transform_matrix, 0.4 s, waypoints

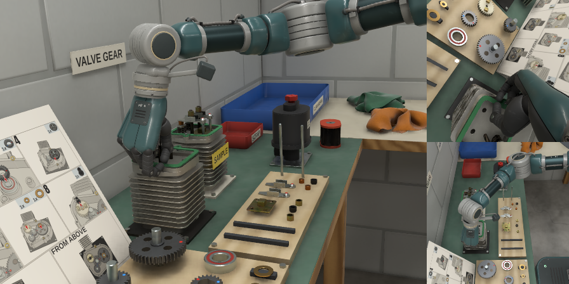R 599 13 955, 6 -49 -87, 10 87 -48, 0, tips 18 36 106, 19 53 108, 6 44 65, -10 43 58, -21 41 52. Base. Camera 176 746 1240, 38 -88 -28, -92 -39 -5
matrix: -0.993 0.095 0.065 0.599 0.051 0.870 -0.490 0.013 -0.103 -0.484 -0.869 0.955; gripper: 0.000; thumb: 0.018 0.036 0.106; index: 0.019 0.053 0.108; middle: 0.006 0.044 0.065; ring: -0.010 0.043 0.058; little: -0.021 0.041 0.052
base: 0.000 0.000 0.000

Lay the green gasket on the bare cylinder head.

matrix: -0.993 0.095 0.064 0.600 0.051 0.870 -0.491 0.013 -0.102 -0.484 -0.869 0.961; thumb: 0.019 0.042 0.103; index: 0.019 0.052 0.108; ring: -0.010 0.043 0.057; little: -0.021 0.040 0.053
base: 0.000 0.000 0.001
